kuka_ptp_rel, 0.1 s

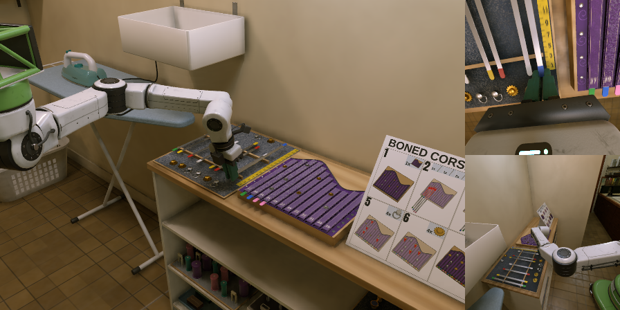R joints -6 87 95 84 -75 -78 121, 798 -338 43, 23 -8 -97, -35 -94 0, 10. Torso joints 326. Base. Camera -269 -798 752, 81 34 -48, 38 -93 -3

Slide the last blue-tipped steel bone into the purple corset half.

PTP_REL {A1 -0.06, A2 0.98, A3 -0.14, A4 0.21, A5 -0.95, A6 -0.26, A7 -0.03}
GRIP(0.0)
